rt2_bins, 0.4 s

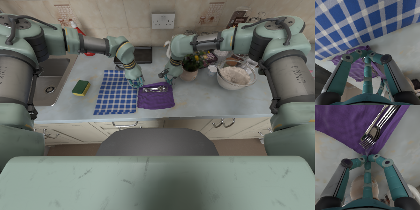R 555 -78 960, 6 7 -100, 98 17 7, 1, tips 0 -7 146, 8 5 147, -7 5 147. L 539 108 953, 3 -14 -99, 98 17 1, 0, tips 0 5 148, 7 -4 147, -6 -2 149. Base. Head 0 60. Camera 95 0 1486, 50 0 -87, 0 -100 0

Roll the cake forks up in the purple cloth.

0 119 128 127 128 128 128 165 128 128 128 128 128 128 128 128 128 117 129 125 129 128 126 154 128 128 128 128 128 128 128 128 128 128 128 128 128 128
